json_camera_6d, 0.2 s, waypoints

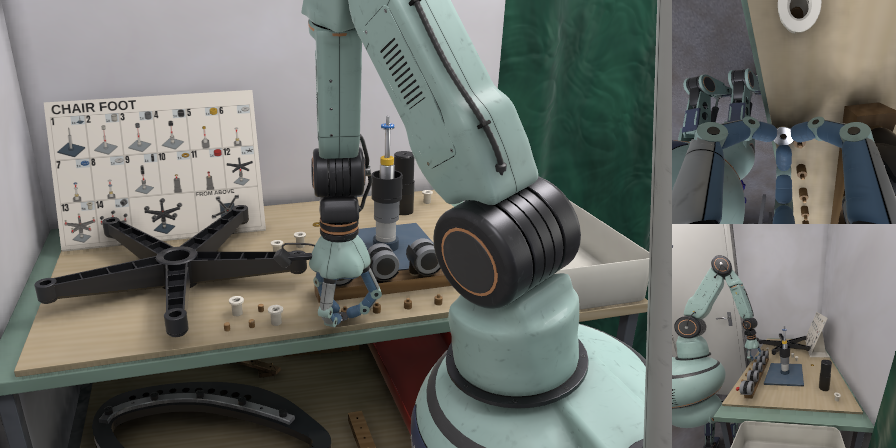R 8 153 1045, 2 92 40, 41 -37 83, 18, tips 0 -17 133, 15 8 133, -15 8 132. Base. Camera 581, -2 -92 -40
{"arm": {"position": [0.008, 0.153, 1.045], "rotation": [-0.911, -0.151, 0.384, 0.412, -0.373, 0.831], "gripper": 0.018, "thumb": [0.000, -0.017, 0.133], "index": [0.015, 0.008, 0.133], "middle": [-0.015, 0.008, 0.132]}, "base": [0.000, 0.000, 0.000]}

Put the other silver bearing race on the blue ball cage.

{"arm": {"position": [0.010, 0.125, 1.032], "rotation": [-0.911, -0.142, 0.388, 0.412, -0.368, 0.833], "gripper": 0.003, "thumb": [0.000, -0.014, 0.130], "index": [0.010, 0.005, 0.130], "middle": [-0.011, 0.006, 0.130]}, "base": [0.000, 0.000, 0.000]}
